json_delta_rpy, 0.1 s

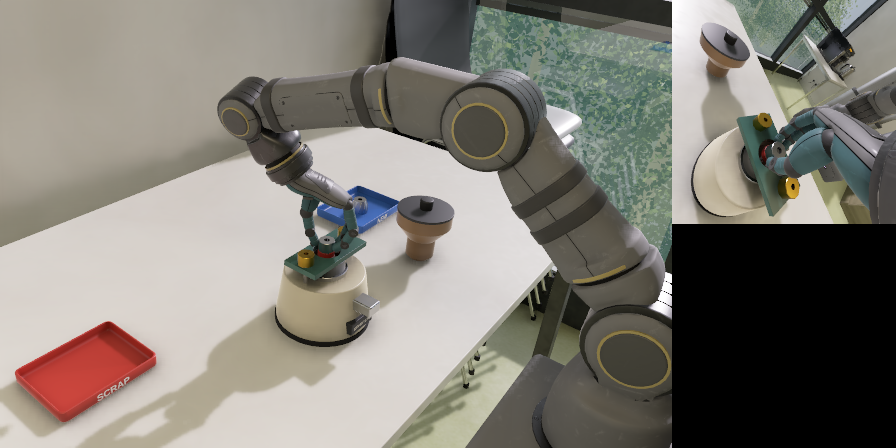R 470 -7 875, 0 0 -100, -87 -49 0, 20, tips 13 23 105, 20 56 105, 6 55 106. Base. Camera 27 594 1334, 50 -71 -50, -79 -61 6

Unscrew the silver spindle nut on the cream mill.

{"arm": {"position": {"x": 0.2, "y": -0.3, "z": -0.2}, "rotation": {"roll": 0.0, "pitch": 0.1, "yaw": 2.0}, "grip": 0.26, "index": {"index_x": 0.0, "index_y": -1.7, "index_z": 0.2}}}
